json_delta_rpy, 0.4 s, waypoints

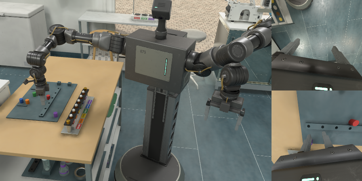R 408 -590 95, 0 1 -100, -77 -64 -1, 37. L 435 436 373, 0 0 -100, 0 100 0, 110. Base. Camera 1307 474 990, -77 -37 -52, -46 89 4

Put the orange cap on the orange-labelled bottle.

{"right": {"position": {"x": -14.0, "y": -157.2, "z": -28.7}, "rotation": {"roll": -0.8, "pitch": 0.2, "yaw": 24.2}}, "left": {"position": {"x": 0.3, "y": 0.1, "z": -0.5}}, "base": {"forward": -0.1, "left": -0.1, "turn_left": 0.0}}
